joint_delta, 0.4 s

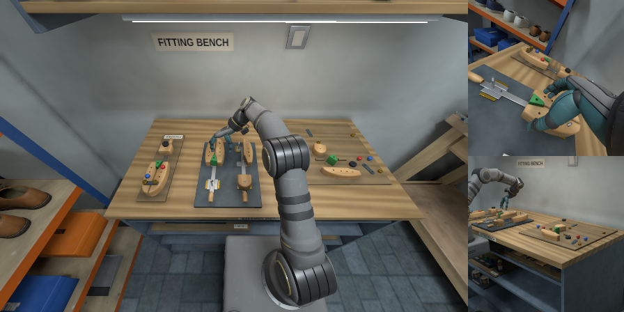R joints -14 41 -5 68 45 79 -78, 496 214 106, -31 5 -95, 13 99 1, 63, tips 13 2 105, 18 77 106, 3 77 106. Torso joints 474. Base. Head 0 49. Camera 18 160 623, 65 0 -76, 0 -100 0

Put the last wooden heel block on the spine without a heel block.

R597361439701538365495516t500492500i500507500m500508500
